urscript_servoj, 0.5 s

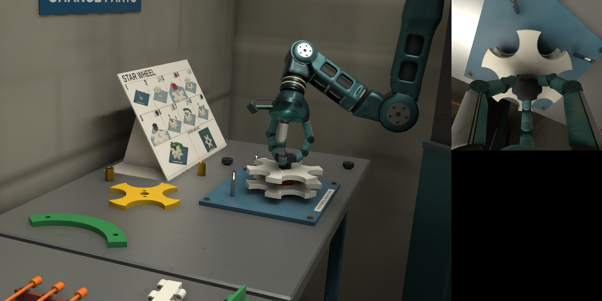R joints -43 -3 124 43 -111 115, 230 233 105, 0 0 -100, 61 -79 0, 39, tips 0 -27 151, 24 14 152, -24 14 151. Torso joints 786. Base. Camera -835 1118 485, 80 -54 -26, -54 -84 5
servoj([-0.7464, -0.0444, 2.1679, 0.7491, -1.9294, 2.0088])
rq_move(188)
set_thumb([0.000, -0.027, 0.151])
set_index([0.024, 0.014, 0.152])
set_middle([-0.024, 0.014, 0.151])
set_torso([0.786])
set_base([0.000, 0.000, 0.0000])

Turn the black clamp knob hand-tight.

servoj([-0.7483, -0.0378, 2.1602, 0.7603, -1.9522, 1.9812])
rq_move(229)
set_thumb([0.000, -0.024, 0.150])
set_index([0.019, 0.011, 0.151])
set_middle([-0.019, 0.011, 0.150])
set_base([0.000, 0.000, -0.0001])
